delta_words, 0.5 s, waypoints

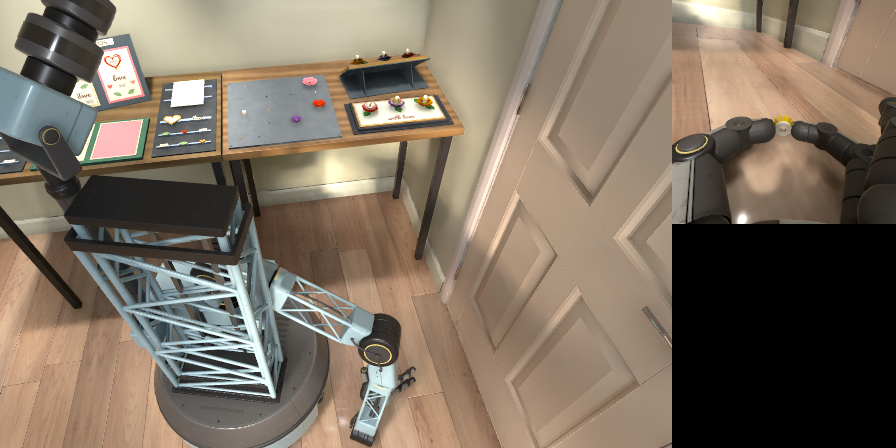R 194 1658 696, 34 19 92, 94 -10 -32, 16, tips 0 -22 158, 30 111 167, 0 18 160, -30 117 164. Camera 1691, 0 75 66, 100 0 0

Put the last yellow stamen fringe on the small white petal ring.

R down 4 tipaway 0 close 3t500501500i500501499m500498499r500500500
